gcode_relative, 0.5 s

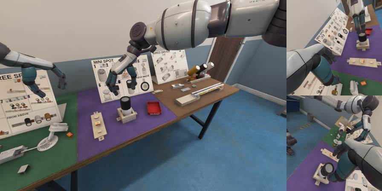R 723 -5 999, -2 -2 -100, -29 96 -2, 72, tips 21 12 153, 34 104 155, 9 104 155. L 725 310 1028, 0 0 -100, -82 57 1, 58, tips 21 -19 153, 33 -97 154, 9 -98 154. Base. Camera 261 -16 1260, 82 -15 -56, -18 -98 0

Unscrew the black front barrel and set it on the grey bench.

T1 G91 G1 X-0.3 Y-0.4 Z-19.2 A-0.2 B0.1 C-12.4 S71.8
T2 G91 G1 X-0.2 Y0.4 Z0.0 A0.0 B0.0 C0.0 S58.4
